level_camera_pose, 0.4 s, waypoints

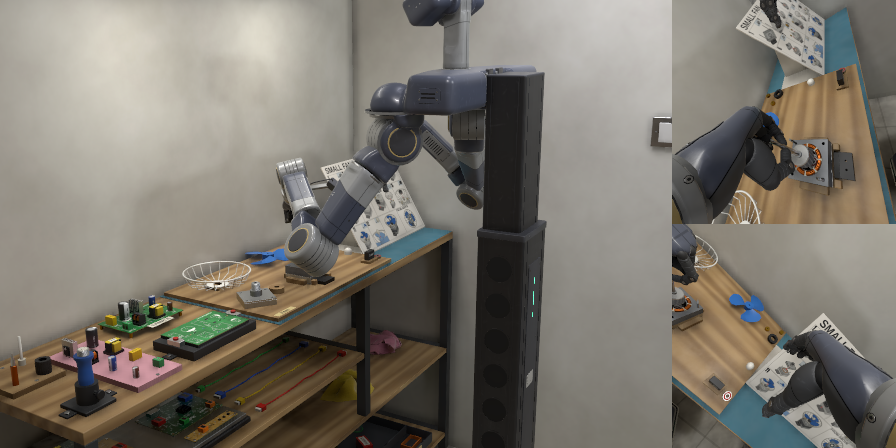R 87 435 2171, -1 100 -1, -94 0 34, 93, tips 15 -7 124, 21 101 125, 4 101 125, -12 101 122, -27 99 105. L -94 525 1950, 1 100 7, -4 7 -100, 0, tips 19 -35 107, 19 -53 108, 6 -45 63, -10 -43 56, -22 -42 51. Base. Camera 1476, 0 24 97, 100 2 0
R522609793499600499406500534093t500500500i500500500m500500500r500500500l500500500 L476631738501600507496507400000t500500500i500500500m500500500r500500500l500500500 B500500500

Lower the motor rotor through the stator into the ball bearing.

Rt500501500l500502499 L476634738501600508496508400000t501494497i502506497r500501500
